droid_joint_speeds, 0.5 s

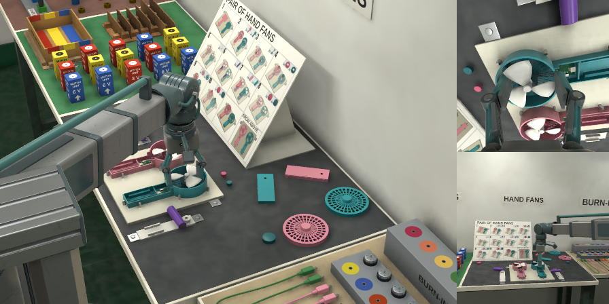R joints 51 81 102 97 0 -81 139, 459 -509 42, 0 -1 -100, 17 99 -1, 60. Torso joints 659. Camera -844 -40 1084, 75 -33 -58, -41 -91 -1

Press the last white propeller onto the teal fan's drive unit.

[0.00, -0.03, 0.003, 0.003, 0.00, 0.03, 0.00, 0.43, 0.000]
